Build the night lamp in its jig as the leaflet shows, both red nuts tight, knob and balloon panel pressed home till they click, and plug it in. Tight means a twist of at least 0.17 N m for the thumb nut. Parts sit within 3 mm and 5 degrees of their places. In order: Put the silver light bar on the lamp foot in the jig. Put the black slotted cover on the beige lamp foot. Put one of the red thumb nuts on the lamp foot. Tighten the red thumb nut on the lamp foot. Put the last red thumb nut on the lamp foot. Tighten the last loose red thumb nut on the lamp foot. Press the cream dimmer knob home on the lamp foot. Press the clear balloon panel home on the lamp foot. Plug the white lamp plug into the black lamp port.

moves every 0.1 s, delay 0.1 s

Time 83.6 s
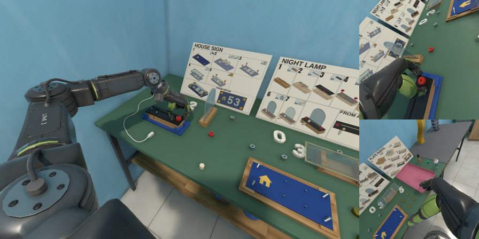C542 R624546232494565576595527484096t515488623i521606624m504606625r487607622l472604602e591542131 L501612384499600500405499469036t515479624i524428625m506427625r490460566l478460559e421557333 E539541

L501500500500464500500
L500500499500463500500
L500500500500461500500
L501500501500458500500
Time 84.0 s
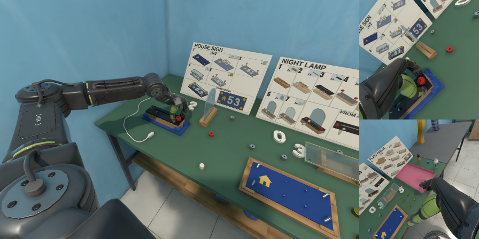C542 R624546232494565576595527484096t515488623i521606624m504606625r487607622l472604602e591542131 L501612384499600500436500423036t515479624i524428625m506428625r490460566l479461560e418556330 E539541

L501500501500457500500t500499500
L501500500500462500500t500494499i499502500m500502499l500500499
L501500500500470500500t500499500i499499500m501500500l500499500
L500500500500483501500t500495499i499502500m500502500l500500499
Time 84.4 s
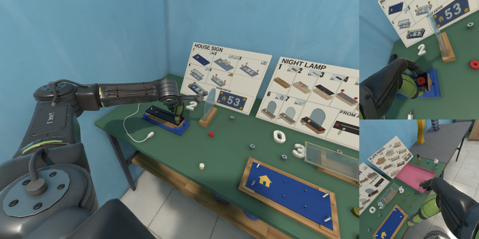C542 R624546232494565576595527484096t515488623i521606624m504606625r487607622l472604602e591542131 L501612384500600501489501401032t515476624i524429625m506428625r490460566l479461559e424558334 E539541

Lt500501500i500499500m500499500l500500501
Lt500496500i500502500m500502500l500500499
Lt501491498i500505499m500504499r500500497l500500498
L500499501500499500500t500497500i500504500m500504500r500499500l501500500
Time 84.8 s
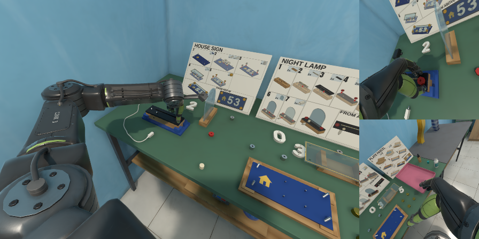C542 R624546232494565576595527484096t515488623i521606624m504606625r487607622l472604602e591542131 L501612384500600501499501400030t515474624i523429625m506429625r490460566l479461559e427558336 E539541

L500499501499498500500t500498501i500503501m500504501l500500501
L499499502499497500500t499504501i500502501m500503501r500500502
L499499501500497500500i500504500m500504500l500500501
L500499500500498500500i500506500m500505500
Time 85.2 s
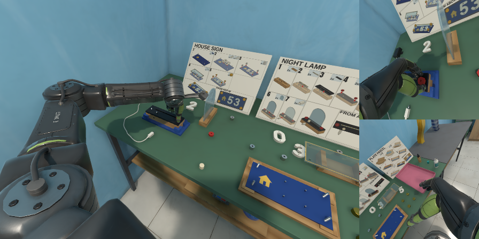C542 R624546232494565576595527484096t515488623i521606624m504606625r487607622l472604602e591542131 L501612385500600500502500400024t515473625i523434626m506434625r490460566l478461559e428559337 E539541

Li500505500m500505500
L500500500500501500500i500505500m500505500
L500500500500500500500i500500499m500505500
Lt501493499i500504499m500503499
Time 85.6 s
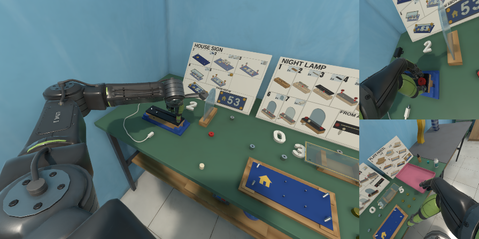C542 R624546232494565576595527484096t515488623i521606624m504606625r487607622l472604602e591542131 L501612385500600500503500400021t515474624i524439626m506439626r490460566l479461560e428559337 E539541

Lt502482495i499509497m499507496r500500498l500500498
L500500500500504500500t503471490i498515495m499512493r500500497l501500497
L500499500500517500500t502474491i498513495
L500499500500531500500t502479494i498511496m500509496r500500497l501499497
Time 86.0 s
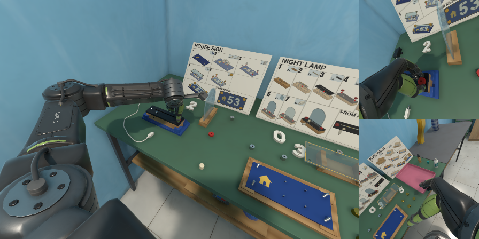C542 R624546232494565576595527484096t515488623i521606624m504606625r487607622l472604602e591542131 L501612384500600500498500400015t515471624i524440625m506441624r490460564l479461558e428559336 E539541

L500499500500539499500t501479493i497512496m500510496r500500497
L500499500500542499500t502475491i497513495m500511495l500500498
L500499500500542500500t502472489i497515494m499513494r500500497l500500498
L500499500500539500500t502471489i497516494l500500498
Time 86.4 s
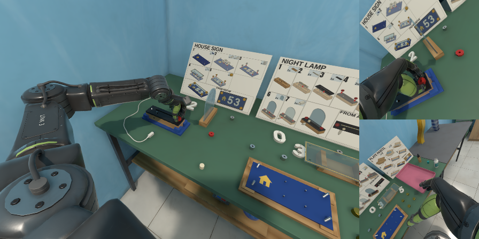C542 R624546232494565576595527485096t515488623i521606624m504606625r487607622l472604602e591542131 L501612384499600500443499418015t516471624i524440625m506441625r490460561l479460555e420557332 E539541

L500499501500537499500r500499497l500499498
L500499501500537499500l500499498
L500499501501536499500t499473490
L501498500501527499500t499487496i499508497m501505498
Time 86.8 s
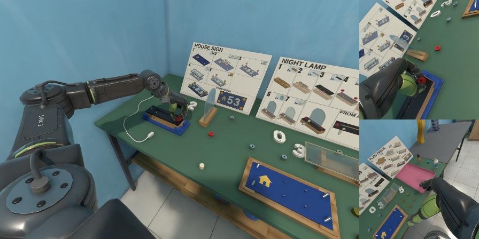C542 R624546232494565576595527484096t515488623i521606624m504606625r487607622l472604602e591542131 L501612384499600500408499462014t519470624i523439626m504442624r490459558l479459552e419557331 E539541

L501499500500513499500t498501500i500501500m500499500r500501501l500501501
Lt498503500i500498500m500497500
L500499500500500500500t497504500i500496500m499495500
Lt496509500i500489499m500488500r500500502l500500502
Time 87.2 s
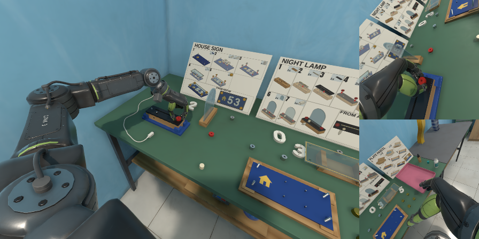C542 R624546232494565576595527484096t515488623i521606624m504606625r487607622l472604602e591542131 L501612384500600500402500479019t519473624i523437626m505440625r491460559l478460553e421559332 E539541

Lt496509499m501488500r500500503l500500503
Lt498504500i500494500r500500503l500500503
Lt499500500m502497500l500500503
Lr500500502
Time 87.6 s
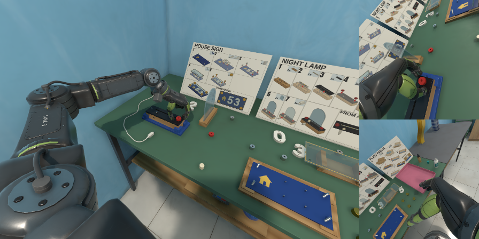C542 R624546232494565576595527484096t515488623i521606624m504606625r487607622l472604602e591542131 L501612384500600500402500478038t516480624i523428625m505428625r491460562l478460556e421559332 E539541

Lt500498500i501500500r500500502
L500499500500490500500l500500502
L500499500500475500500r500500502
L500500499500467501500r499499502l501501502e490493494
L500500499499465501500t499500500
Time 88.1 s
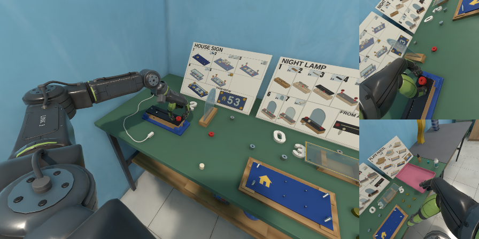C542 R624546232494565576595527484096t515488623i521606624m504606625r487607622l472604602e591542131 L501612384500600500408500461035t516478624i524428625m506428625r491460564l478460559e419558331 E539541

L500499500499464500500
L501500500500462500500t500499500i500501500r500500501
L501500500501460500500t500492499i499505499m500503500r500500499l500500499
L501499501501463500500t500499500i500501500m500500501r500500501l500500499
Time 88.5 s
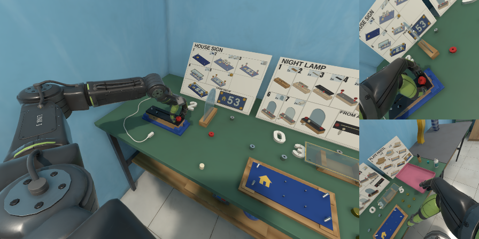C542 R624547232494565576595527484096t515488623i521606624m504606625r487607622l472604602e591542131 L501612384499600500442499419035t515478624i524428625m506428625r490460566l479461560e419557331 E539541

L501499501500478500500t501491498i499505499m500504499r500500499
Lt500502501i500499501m500500501r500500501l500500501
L500499500500499500500m500501500
Lt499504501
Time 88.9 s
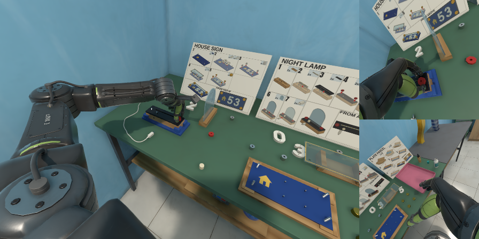C542 R624547232494565576595527484096t515488623i521606624m504606625r487607622l472604602e591542131 L501612384500600500473500404026t515473623i523432625m506431625r490460565l479461559e422558333 E539541

Lt500502500
L500500500500499500500t500495500i500507500m500505500
L500500500500497500500
L500500500499497500500i500507499m500505500
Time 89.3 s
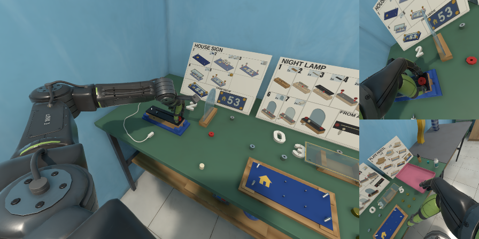C542 R624547232494565576595527484096t515488623i521606624m504606625r487607622l472604602e591542131 L501612384500600501474501403030t515476624i524431626m507431625r490460566l478461560e422558333 E539541

L500500500499497500500t500495500i500507499m500505500
Lt500501500i500502500m500505500
Li500501500m500505500
L500500500500501500500t500496499i499503499m500501499
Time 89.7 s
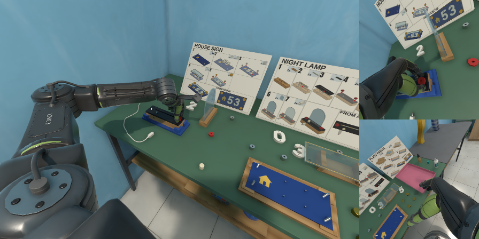C542 R624547232494565576595527484096t515488623i521606624m504606625r487607622l472604602e591542131 L501612384500600500478500402019t515472625i524438626m507438626r490460566l478461560e423558334 E539541

Lt502481495i499509497m499506497r500500498l501500498
L500500500500499501500t503471490i498513495m499510495r500500497l501500497
L500499500500500501500
L500499501500501500500t503475491i497513495m500511495r500500497l501500497
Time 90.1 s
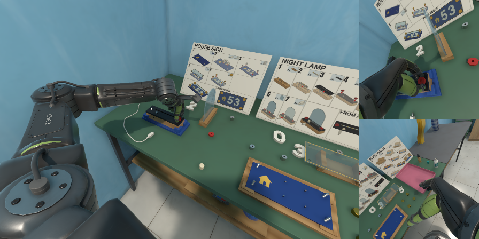C542 R624547232494565576595527484096t515488623i521606624m504606625r487607622l472604602e591542131 L501612384500600500478500402016t515470624i524439625m506439625r490460565l479461559e423558334 E539541

Lr500500497
L500499500500505500500l501499497
L500499500500523500500r500500497
L501499500500538499500
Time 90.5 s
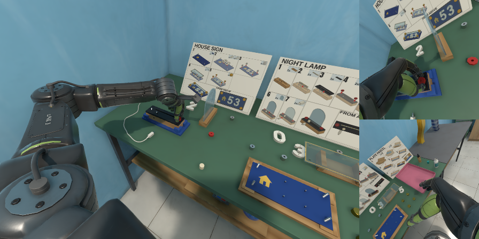C542 R624547232494565576595527484096t515488623i521606624m504606625r487607622l472604602e591542131 L501612384500600500474500403015t515469624i524439625m506439625r490460561l479461555e423558333 E539541

L500499500500540499500t500473490i498515495r500499497l500500498
L501499500501539499500t498471488i498517494m499511495l500500498e493495496
L502499500501530499500t497466485i497520493m499513494r500499498
L502498500501514500500t496467485i497520492r500499498l500499499
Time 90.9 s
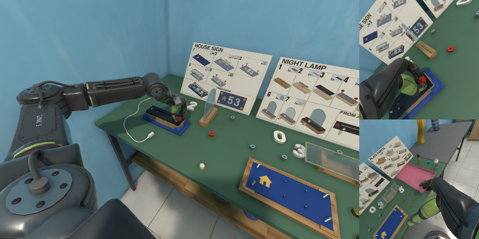C542 R624546232494565576595527485096t515488623i521606624m504606625r487607622l472604602e591542131 L501612384500600500426500433014t521469624i524438626m506441624r490460558l479460553e418557330 E539541

Lt494467485l500499499
L501499500500501500500t493467485m501511494r499499499
hold
hold
